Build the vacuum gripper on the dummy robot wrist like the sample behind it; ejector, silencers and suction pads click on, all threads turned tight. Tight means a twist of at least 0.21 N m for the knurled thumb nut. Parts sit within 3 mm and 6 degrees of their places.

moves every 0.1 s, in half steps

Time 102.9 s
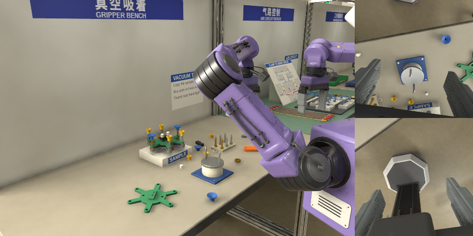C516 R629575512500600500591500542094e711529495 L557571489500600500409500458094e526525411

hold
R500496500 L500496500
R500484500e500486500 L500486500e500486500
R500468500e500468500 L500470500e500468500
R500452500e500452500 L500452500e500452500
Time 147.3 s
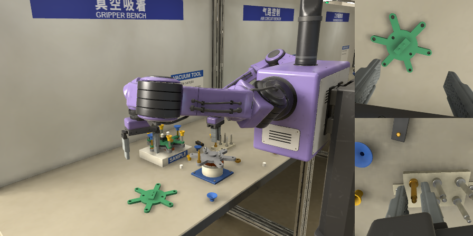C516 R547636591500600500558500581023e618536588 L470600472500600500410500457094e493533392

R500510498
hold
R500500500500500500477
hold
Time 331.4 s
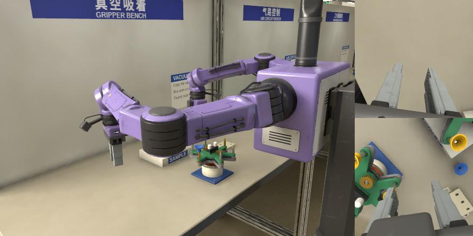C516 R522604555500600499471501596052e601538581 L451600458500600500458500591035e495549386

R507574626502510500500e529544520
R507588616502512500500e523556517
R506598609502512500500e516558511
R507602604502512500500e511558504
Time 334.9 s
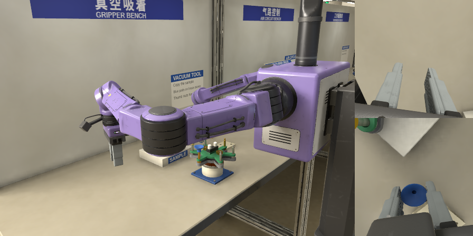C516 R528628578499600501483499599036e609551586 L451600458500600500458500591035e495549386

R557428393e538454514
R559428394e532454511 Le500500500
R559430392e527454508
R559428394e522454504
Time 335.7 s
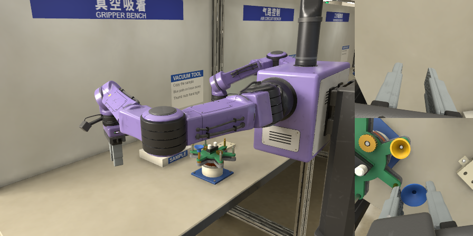C516 R546606545499600500484499599036e617535588 L451600458500600500458500591035e495549386

R532500443e493494496
R519514469
R507512485
hold
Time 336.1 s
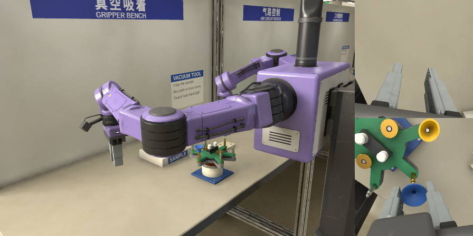C516 R550606538500600500483500599036e616535587 L451600458500600500458500591035e495549386

hold
hold
R500508500
R500518500
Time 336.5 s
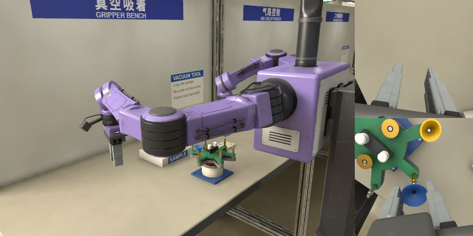C516 R550606537500600500483500599036e616535587 L451600458500600500458500591035e495549386

R500526500
R500530500
R500532500
R500532500
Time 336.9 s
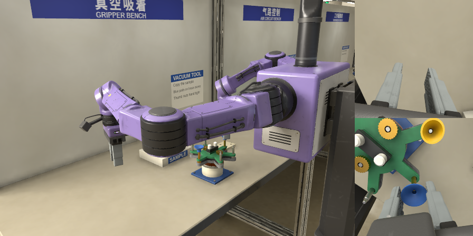C516 R550610537500600500483500599036e615537587 L451600458500600500458500591035e495549386

hold
hold
R500512500
R502500502e505504503
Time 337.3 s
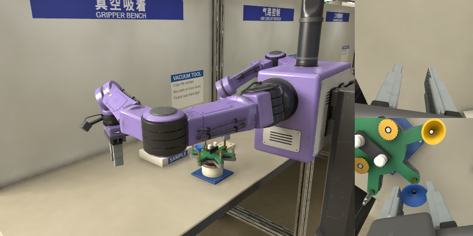C516 R550610537499600500483499599036e615537587 L451600457500600500458500591035e495549386

R502496500
hold
hold
hold
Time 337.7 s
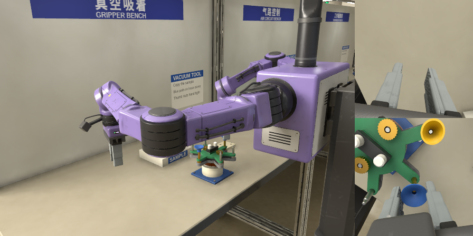C516 R550610537500600500483500599036e615537587 L451600458500600500458500591035e495549386

hold
hold
R500500500
hold
hold
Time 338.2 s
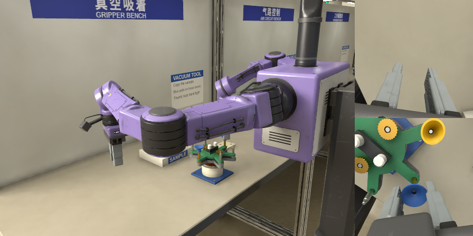C516 R550610537500600500483500599036e615537587 L451600458500600500458500591035e495549386

hold
R500500500500500500511
hold
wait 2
R502490500
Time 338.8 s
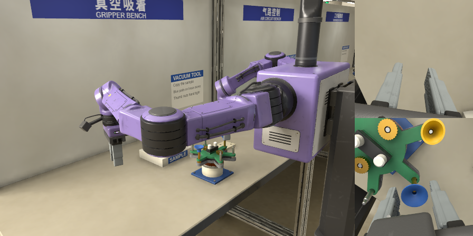C516 R550610537500600500483500599047e615537587 L451600458500600500458500591035e495549386

R502468500
R501450515
R499444547e537480508
R498458581e551496512
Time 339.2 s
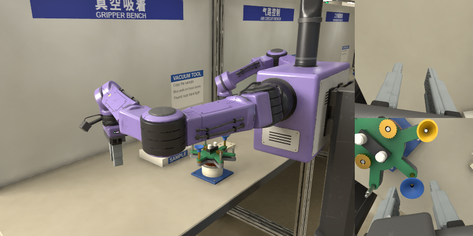C516 R550604539500600500483500599047e617534587 L451600458500600500458500591035e495549386

R495484611e558514516
R496512630500500500493e556526516
R496532636e550536514
R496542636
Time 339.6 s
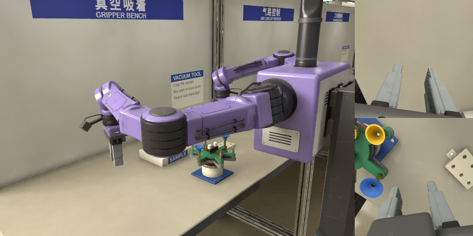C516 R549604558500600500483500599040e626537590 L451600458500600500458500591035e495549386

R497548634
R497550634
R496550636
R496552636e504536503
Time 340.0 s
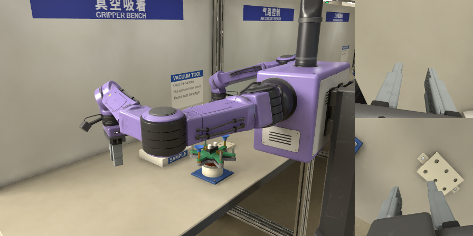C516 R548611579500600500483500599040e630542591 L451600458500600500458500591035e495549386

R494550636
R494550636
R495550634
R495550634
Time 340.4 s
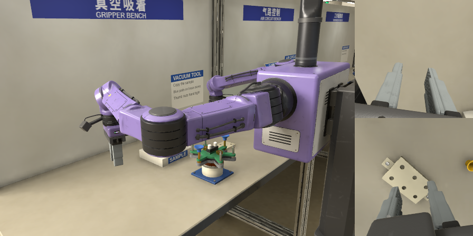C516 R548618598500600499484501599040e629547591 L451600458500600500458500591035e495549386

R495550634
R495552632e449538489
R495558624e442546484
R495564603
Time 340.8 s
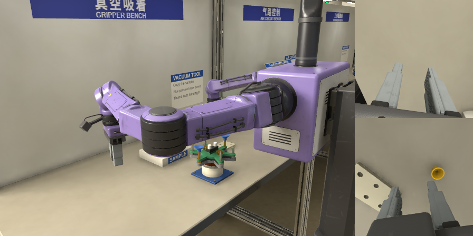C516 R547626619500600499483501599040e622553589 L451600458500600500458500591035e495549386

R496564571
R496556540
hold
R497518505
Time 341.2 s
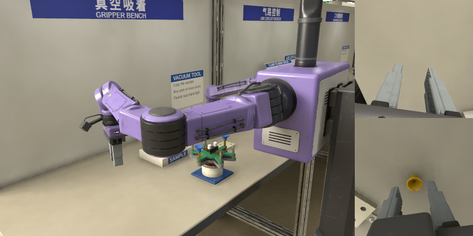C516 R547637631500600499484501599040e614559587 L451600458500600500458500591035e495549386

hold
hold
R500500500
R500500500
R500510500
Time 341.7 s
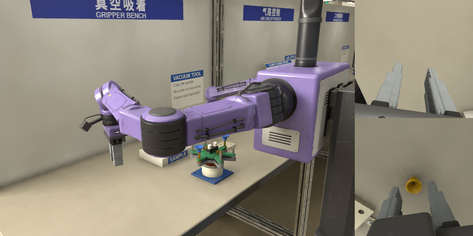C516 R547638631500600500483500599040e614559586 L451600458500600500458500591035e495549386

R498526500
R498534500
R496532499
R498522500
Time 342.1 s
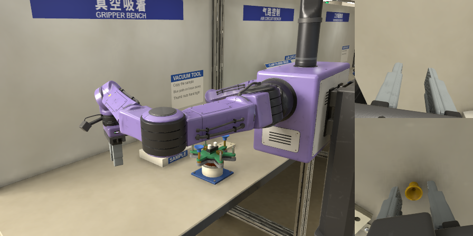C516 R546642631500600500483500599040e612561585 L451600458500600500458500591035e495549386

hold
hold
R500500498500500500460
hold
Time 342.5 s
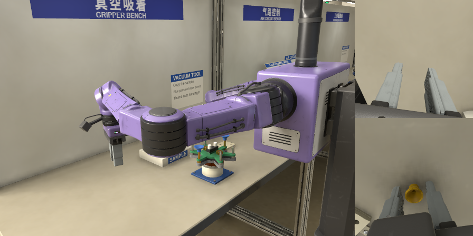C516 R546643631500600500484500599025e611562585 L451600458500600500458500591035e495549386

R500500500
hold
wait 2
R500476498
R500452490
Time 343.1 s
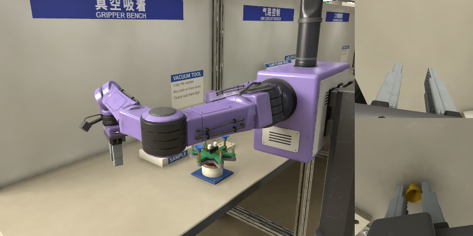C516 R546643631500600500483500599024e611561585 L451600458500600500458500591035e495549386

R504430460e556462524
R508426422
R510428390
R513434370
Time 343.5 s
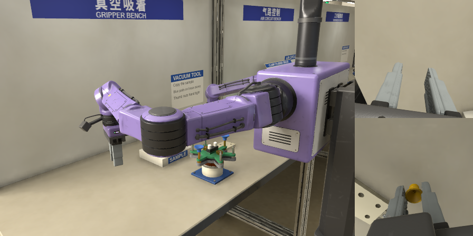C516 R547632622499600501484499599024e621555589 L451600458500600500458500591035e495549386

R514440362
R513442358e551462509
R513442358e540470506
R513442358
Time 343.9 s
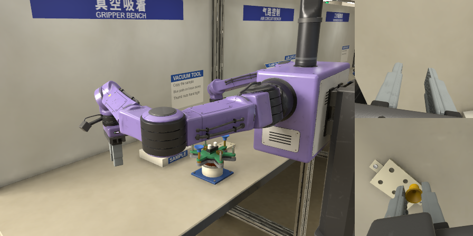C516 R548623603499600501484499599024e630548591 L451600458500600500458500591035e495549386

R513440358
R513440358
R513442358
R513442358e488468498
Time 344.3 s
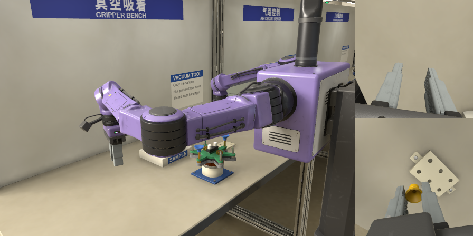C516 R550614581499600501484499599024e632542591 L451600458500600500458500591035e495549386

R513444358
R511444357
R513450358
R512458353e444460484
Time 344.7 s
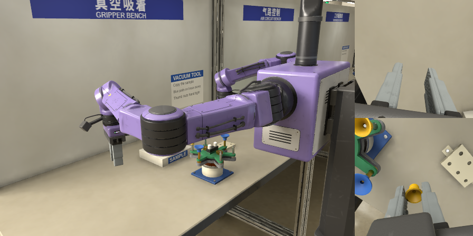C516 R552604556500600501484499599024e628536590 L451600458500600500458500591035e495549386

R512472351e435464480
R513486349e420470473
R514498352e414474470
R513510360e409480465
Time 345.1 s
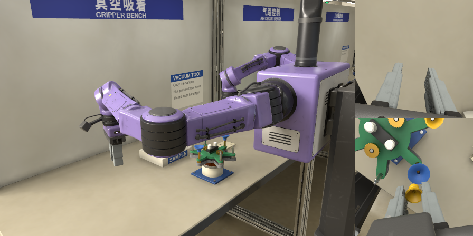C516 R554601532500600501484499599024e617531586 L451600458500600500458500591035e495549386

R510526390e423494470
R508536424e440508475
R505532458
hold
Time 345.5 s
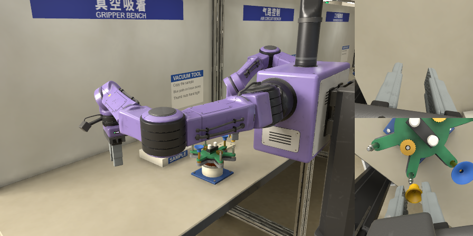C516 R556605517500600500483500599024e606531582 L451600458500600500458500591035e495549386

hold
hold
hold
R500508500
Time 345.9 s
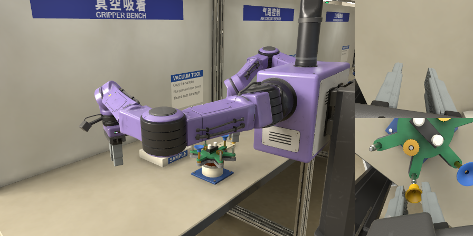C516 R556606517500600500484500599024e605531582 L451600458500600500458500591035e495549386

R500518500
R500526500
R500528500
R500530500
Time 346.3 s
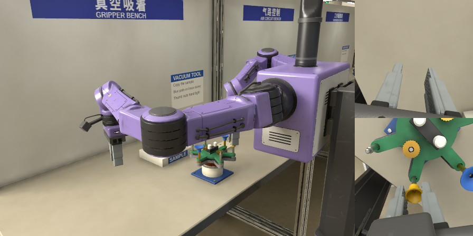C516 R556609517500600500484500599024e604533582 L451600458500600500458500591035e495549386

R502530500
R502528500
R502526500
R502512502e500512502
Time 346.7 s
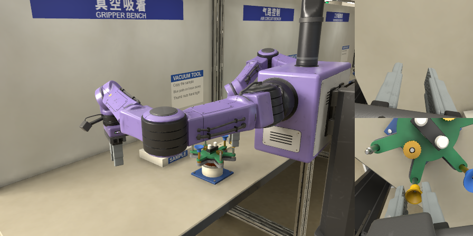C516 R556611516499600500484500599024e604533582 L452600457500600500458500591035e495549386

R501496504e502504500
R501494504
hold
hold
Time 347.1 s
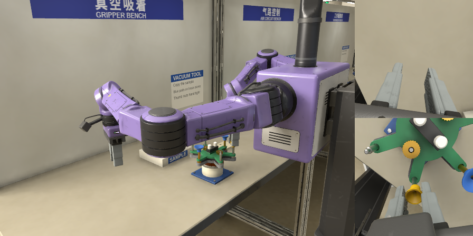C516 R556610517500600500484500599024e604534582 L451600458500600500458500591035e495549386

R500496500
hold
hold
R500508500
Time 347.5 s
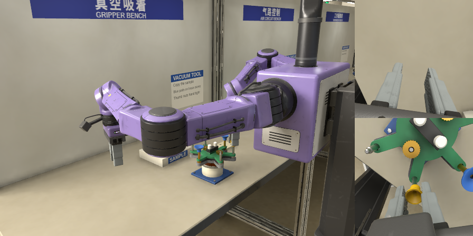C516 R556610517500600500484500599024e604533582 L451600458500600500458500591035e495549386

R500518500
R502526500
R502530502
hold
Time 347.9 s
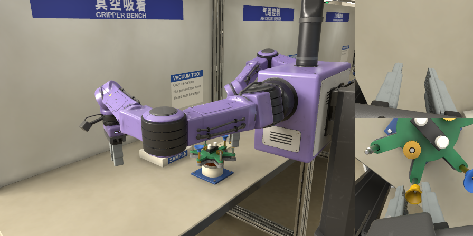C516 R556611516499600500484500599024e604534582 L451600457500600500458500591035e495549386

hold
R502516502
R502506500
R502496500
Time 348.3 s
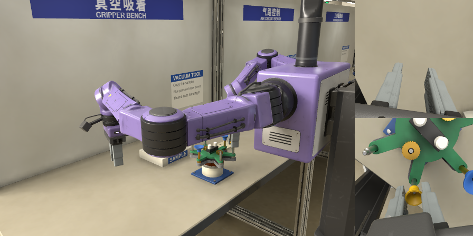C516 R556612517499600500484500599024e604534582 L451600458500600500458500591035e495549386

R502490500e502500500
R502488500
hold
hold
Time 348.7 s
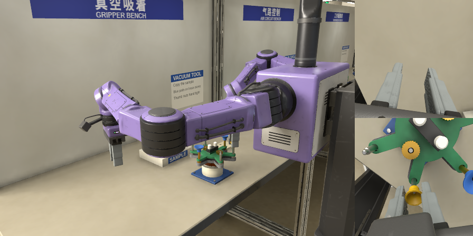C516 R556611517500600500484500599024e604535582 L451600458500600500458500591035e495549386

hold
hold
R502500498
hold
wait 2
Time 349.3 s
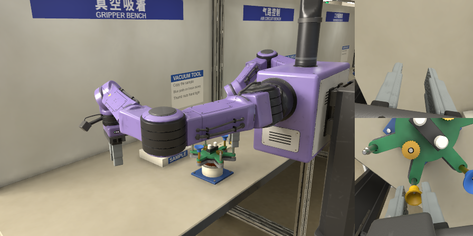C516 R556611517500600500484500599024e604534582 L451600458500600500458500591035e495549386

R500500500
hold
hold
hold
R500500500500500500511
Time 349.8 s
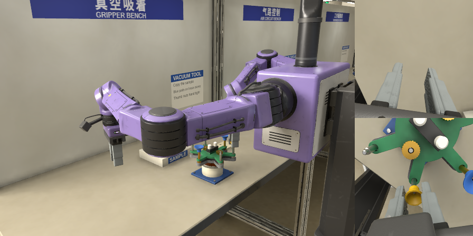C516 R556611517500600500483500599024e604534582 L451600458500600500458500591035e495549386

hold
hold
hold
R502492500
R502468500
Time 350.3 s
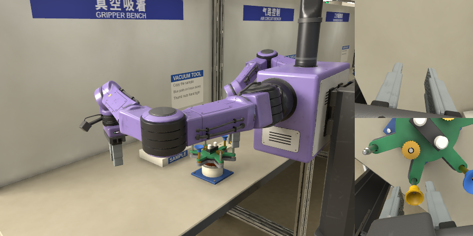C516 R556611517500600500483500599035e604534582 L451600458500600500458500591035e495549386

R505442505
R524428523e550462514
R543434548500500500505e582474527
R555466581e610502539
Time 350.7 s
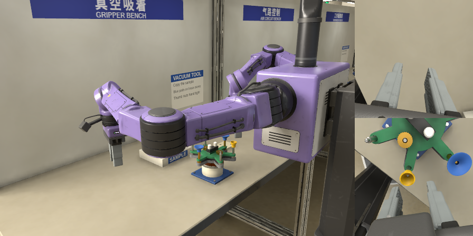C516 R559602519500600500484500599039e610529584 L451600457500600500458500591035e495549386

R555496607e626524540
R549520627e634540536
R546530634e638546526
R550532635e640548515
